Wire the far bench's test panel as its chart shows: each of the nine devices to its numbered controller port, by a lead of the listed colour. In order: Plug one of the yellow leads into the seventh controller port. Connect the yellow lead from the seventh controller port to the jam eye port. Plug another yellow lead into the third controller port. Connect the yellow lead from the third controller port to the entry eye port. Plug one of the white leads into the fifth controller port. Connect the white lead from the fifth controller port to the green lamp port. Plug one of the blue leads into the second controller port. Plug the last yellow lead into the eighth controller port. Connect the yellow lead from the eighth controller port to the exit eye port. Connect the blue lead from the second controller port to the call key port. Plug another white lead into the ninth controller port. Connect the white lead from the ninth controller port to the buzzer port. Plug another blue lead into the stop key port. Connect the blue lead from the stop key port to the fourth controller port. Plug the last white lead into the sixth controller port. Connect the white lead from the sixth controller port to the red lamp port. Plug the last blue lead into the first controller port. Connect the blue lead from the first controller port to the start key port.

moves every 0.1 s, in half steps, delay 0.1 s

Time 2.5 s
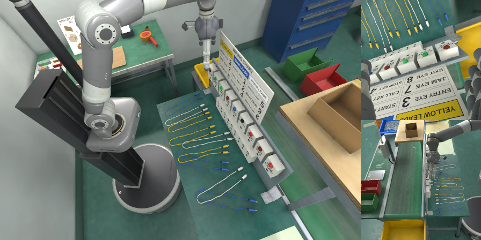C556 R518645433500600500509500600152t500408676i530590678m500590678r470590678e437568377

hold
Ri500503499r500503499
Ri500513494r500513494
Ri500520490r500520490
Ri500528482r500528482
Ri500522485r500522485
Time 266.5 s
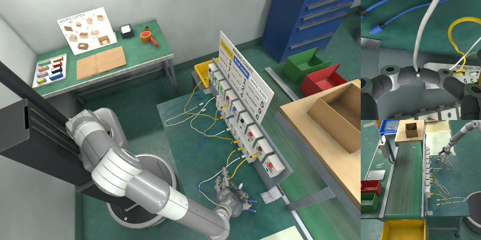C556 R542732297547567558430489570004t500481660i530594676m500508661r470603674e449613286

R451420529500522500500t500521486m500472480
R457428555499524503500t500522485m500471478e438406540
R464442575499524503500m500471479e443418547
R469460589499522503500e457434550
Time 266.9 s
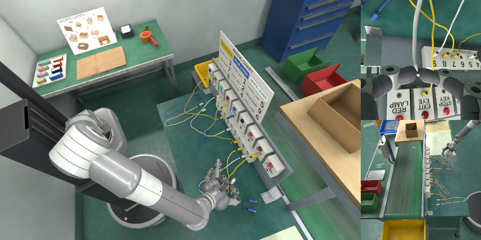C556 R531715302556567548443489581004t500481661i530594676m500508660r470603674e435591292

R475474597501518502500e470450546
R483486601500514500500
R489496600500512500500
R496500596500510500500
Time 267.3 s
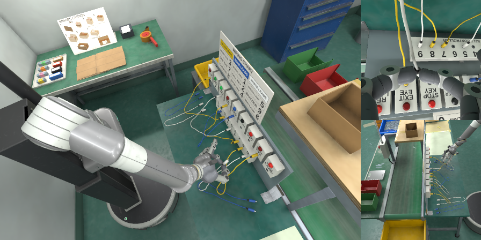C556 R526708323562568539456489589003t500481661i530594676m500508660r470603674e428579302

R505502592500508500500
R518506592502506499500
R530510591503504497500
R540510583
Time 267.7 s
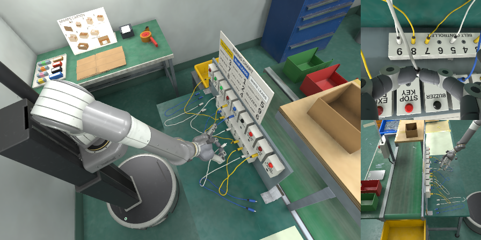C556 R527709344565568535462489592003t500481661i530594676m500508660r470603674e432577312

R547506568501502497500
R545500545
R536498527
R519498510
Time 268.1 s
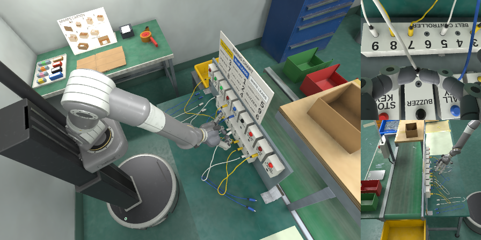C556 R537710359566567535463488592003t500481661i530594676m500508660r470603674e442580321

R507498502t500522486m500473481
Rt500518488i500497501m500478485r500503498
R500500500t500515491i500494502m500482490r500502499
R500500500499502498500t500513491i500497501m500484491r500503498
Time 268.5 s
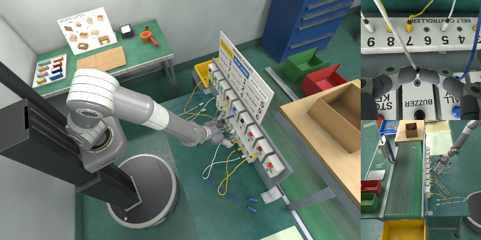C556 R539710361566566535463488592003t500481661i530594676m500508660r470603674e443580322

Ri500501500r500504497
R498500501t500513492r500504497
hold
hold
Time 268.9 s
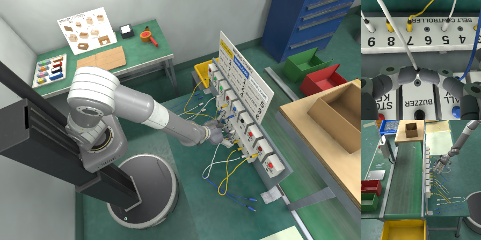C556 R539710361567566534464489593003t500481661i530592677m500508661r470602674e443580323

R503498501i500501499r500507496
R513486501500500504500
R526476501498500507500
R527480503t500514491i500501500m500483489
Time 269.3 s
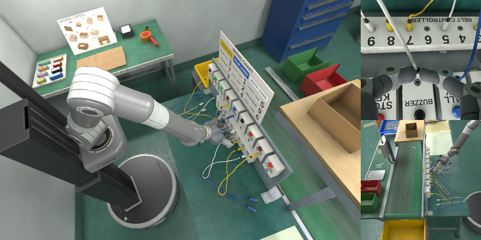C556 R540710361567566534464489593003t500481661i530593677m500508661r470603674e443580322

R521492505t500513492m500484491
R515496505498500501500
R510498503
R508498503
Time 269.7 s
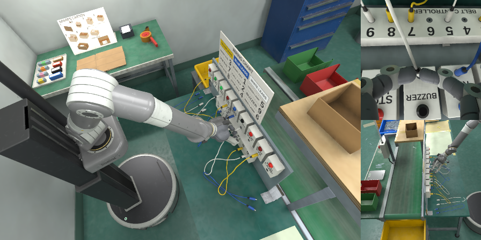C556 R545707362565569533465489593003t500481661i530595676m500508661r470607671e443580322

R508500505501500497500t500515490m500481488
R508502505507502485500t500517489m500479486
R505502507513504472500t500519488m500476484e521512511
R505502507513504465500t500520487m500474482
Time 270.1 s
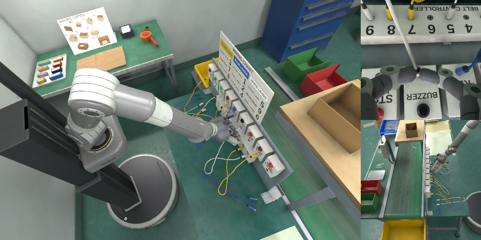C556 R546706362568565534465489593003t500481661i530594676m500508661r470607671e444581323

R505502507512504463500t500522485m500472479
R505500507512504463500t500523484m500471478
R505500509512506463500
R504502509512506463500
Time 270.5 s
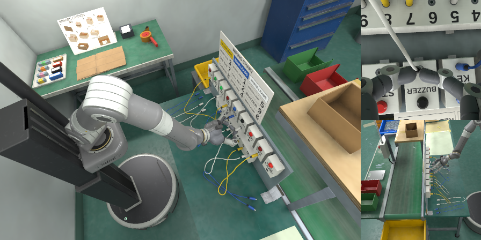C556 R546706362583543536466488593003t500481661i530594676m500508661r470607671e451587321

R505502509512504463500
R510498509506502476500
R514498510503500490500
R517496511
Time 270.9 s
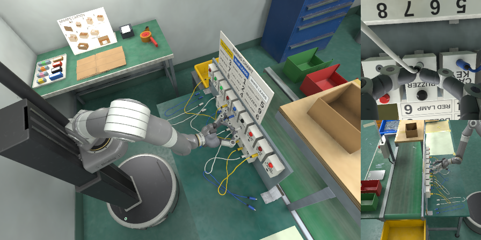C556 R546707362591521535467489594004t500481661i530594676m500508661r470607671e459600314

R521496511
R525496514
R527496515
hold
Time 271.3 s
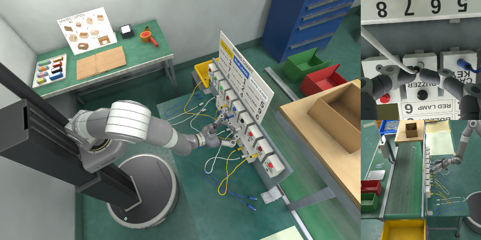C556 R546707362592521535467488594004t500481660i530594676m500508660r470607671e459600313

hold
R520496514
R515496511
R511496511
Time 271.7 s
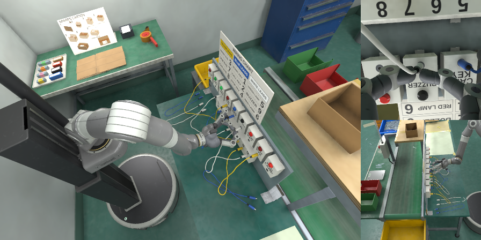C556 R546707362592520534467488594004t500480660i530594676m500508659r470607671e459600313

R508496510
hold
R510496509
hold
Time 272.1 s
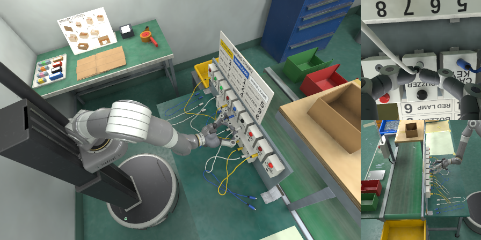C556 R546707363592520535467488594004t500480660i530594676m500508660r470607671e459600313

hold
hold
hold
R502496510e500502494
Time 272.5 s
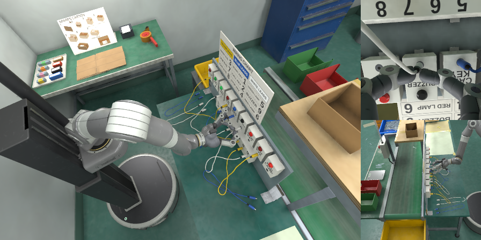C556 R546707363592520535467488594004t500480660i530594676m500508660r470607671e459600313

R495496510
R497496508499498498500
hold
R505498507
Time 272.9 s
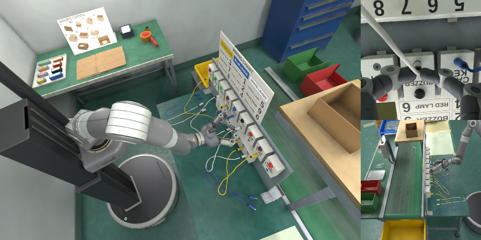C556 R545706364592520535467489594004t500481660i530594676m500509662r470607671e459600312

R511498507
R515498507
R521498509
R523498510
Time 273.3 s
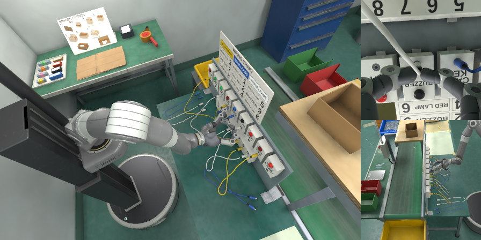C556 R546706364591520535467489594004t500482660i530594676m500509662r470607671e459600313

R523498510
hold
hold
R512500508
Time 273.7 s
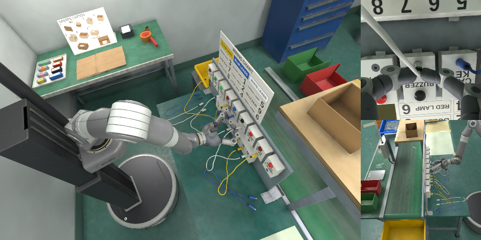C556 R547706364592520535467489594004t500482659i530594676m500510662r470607671e459601313

R507500506
R502500506
R500500504
hold
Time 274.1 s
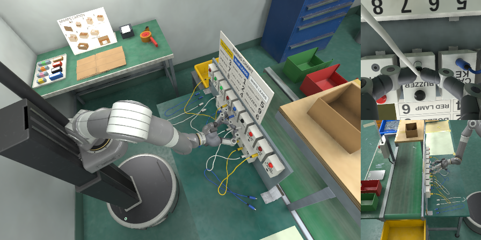C556 R547706364592520535467489594004t500482660i530594676m500509662r470607671e459601313

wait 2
R505500507t500519488i500503499m500473479r500503498
Rt500508493i500515492m500490489r500505496
R505498507t500494497i500521488m500510496r500513490
R502498506499498503500t500488499i500520488m500518498
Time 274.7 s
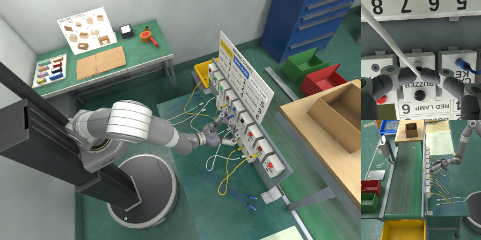C556 R547706364592520535467489594004t500482659i530602673m500510661r470608670e459601313

R493494503495498515500t500486501i500516489m500520500r500512491
R481490496487500528500i500511491m500513502
R469486492485500534500t500496500
R460484485485498534500i500504496r500505496
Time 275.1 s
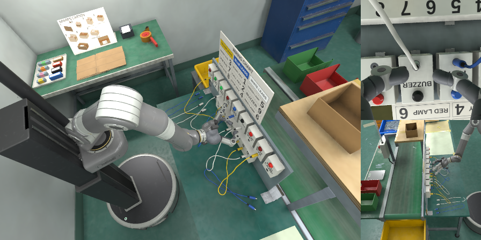C556 R545705364588534534467490594035t500469659i530621660m500528660r470619662e455592319

R452484482491498527500i500504496m500499500r500505495
R442486477494500519500t500501500i500504496
R435486465496502519500r500504496e435456497
R433484448498502518500e427458489
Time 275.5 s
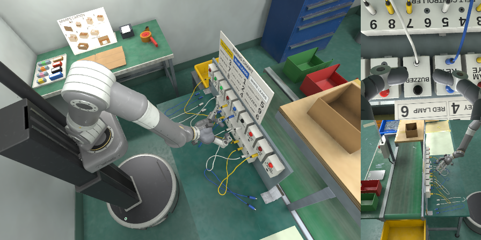C556 R533702359579552532468490594034t500470658i530621660m500527660r470620661e441578325

R453486426499502513500
R481492409499502509500
R502496399498504507500
R514496396500506504500r500505496
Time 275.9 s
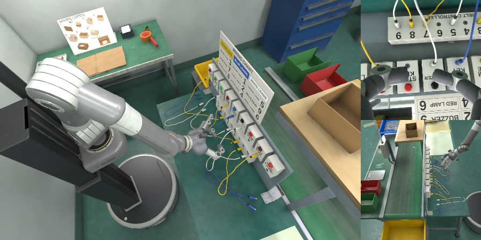C556 R525700342575559530471489595034t500470658i530621660m500527660r470621660e428571321

R517498399500508504500
R520502400499510503500
R525506401499514503500r500501499
R528508404499518503500
